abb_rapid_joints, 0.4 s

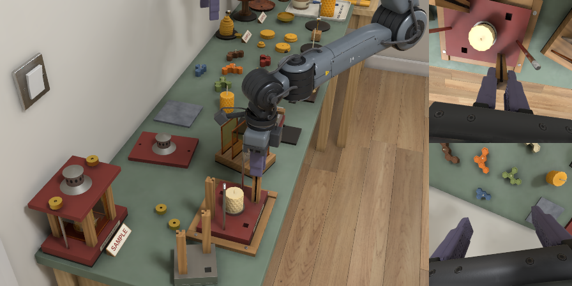R joints -35 -1 9 135 24 -101 -32, 218 -326 260, 0 0 -100, 0 100 0, 94. L joints -23 -4 11 107 -4 -84 136, 288 298 131, 0 0 -100, -59 -81 0, 17. Torso joints 787. Base. Camera 639 1112 869, -23 -76 -60, -96 29 0
T_ROB_R: MoveAbsJ [-34.8,-1.1,9.5,134.8,23.9,-101.2,-32.0], vmax, fine, tool0;
T_ROB_R: g_MoveTo 94.0;
T_ROB_L: MoveAbsJ [-22.6,-4.2,11.4,107.5,-4.4,-84.4,135.9], vmax, fine, tool0;
T_ROB_L: g_MoveTo 17.3;
Set_torso [787.1];
Set_base [0.0,0.0,0.0];

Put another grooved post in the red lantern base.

T_ROB_L: g_MoveTo 28.3;
